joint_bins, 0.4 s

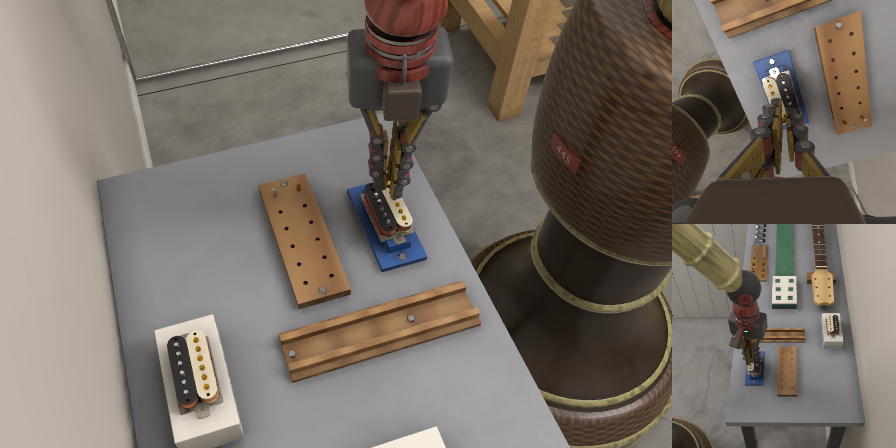R joints -5 7 35 104 0 34 -65, 505 38 81, 0 -1 -100, 94 -35 0, 3. Torso joints 250. Camera 751 464 644, -24 -55 -80, -92 40 0

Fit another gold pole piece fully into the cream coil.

127 128 130 130 128 124 129 0 128
